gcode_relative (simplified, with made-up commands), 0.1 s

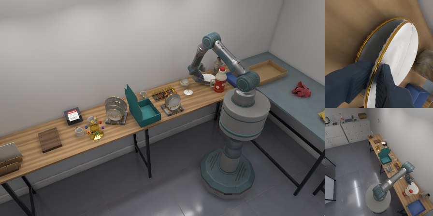R 492 -346 859, -17 -63 -75, -19 -73 66, 10. Base. Camera -160 1522 2283, 37 -63 -68, -87 -50 -1

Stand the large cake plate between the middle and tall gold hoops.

G91 G1 X1.5 Y-0.3 Z14.9 A0.0 B-0.3 C-0.2 S0.0
